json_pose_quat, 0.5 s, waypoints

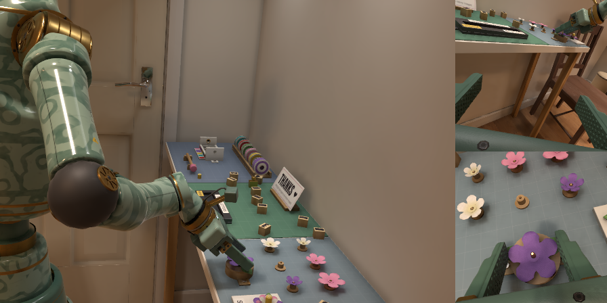R 386 -409 840, 69 -27 -68, -36 -93 0, 56. L 296 71 814, 41 -91 -11, -90 -42 9, 110. Base. Camera -170 -1102 1353, 55 78 -31, 83 -55 9
{"right": {"position": [0.386, -0.409, 0.840], "rotation": [0.074, 0.900, -0.168, 0.396], "gripper": 0.056}, "left": {"position": [0.296, 0.071, 0.814], "rotation": [0.387, 0.644, -0.377, 0.541], "gripper": 0.110}, "base": [0.000, 0.000, 0.000]}

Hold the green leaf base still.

{"right": {"position": [0.387, -0.409, 0.836], "rotation": [0.075, 0.900, -0.169, 0.396], "gripper": 0.066}, "left": {"rotation": [0.386, 0.641, -0.378, 0.545]}}
